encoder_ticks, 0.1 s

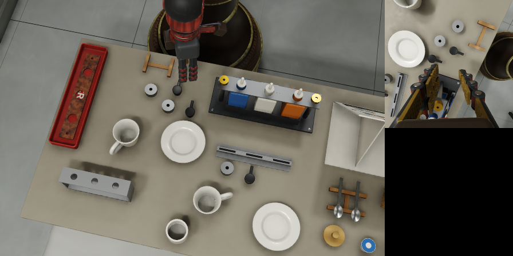R joints -28 15 32 93 1 40 73, 520 262 178, 0 1 -100, -71 -70 -1, 39. Torso joints 255. Camera 965 582 1221, -29 -19 -94, -57 82 0
1731,2219,2406,3106,2054,2502,2878,39,255

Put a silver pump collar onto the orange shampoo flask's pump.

1799,2223,2407,3103,2048,2501,2576,42,255
